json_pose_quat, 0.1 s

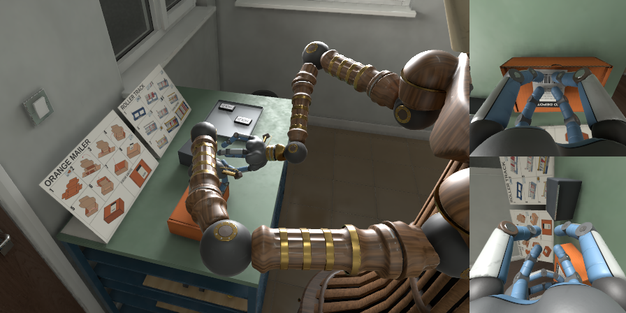R 695 -216 950, 96 -7 -27, -14 72 -68, 45, tips 0 -32 178, 32 0 179, 0 32 179, -32 0 179. L 699 -23 907, 0 0 -100, -65 76 0, 29, tips 0 25 179, 24 0 179, 0 -24 178, -24 0 179. Base. Camera 410 681 1783, 20 -72 -67, -97 -25 -2
{"right": {"position": [0.695, -0.216, 0.950], "rotation": [0.548, -0.277, 0.749, -0.250], "gripper": 0.045, "thumb": [0.000, -0.032, 0.178], "index": [0.032, 0.000, 0.179], "middle": [0.000, 0.032, 0.179], "ring": [-0.032, 0.000, 0.179]}, "left": {"position": [0.699, -0.023, 0.907], "rotation": [0.001, -0.348, 0.938, 0.002], "gripper": 0.029, "thumb": [0.000, 0.025, 0.179], "index": [0.024, 0.000, 0.179], "middle": [0.000, -0.024, 0.178], "ring": [-0.024, 0.000, 0.179]}, "base": [0.000, 0.000, 0.000]}

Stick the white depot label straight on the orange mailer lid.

{"right": {"rotation": [0.549, -0.278, 0.748, -0.250], "thumb": [0.000, -0.032, 0.179], "index": [0.033, 0.000, 0.179]}, "left": {"position": [0.705, -0.023, 0.904], "rotation": [0.000, -0.348, 0.938, 0.002], "gripper": 0.030, "thumb": [0.000, 0.024, 0.179], "middle": [0.000, -0.025, 0.179], "ring": [-0.024, 0.000, 0.178]}}
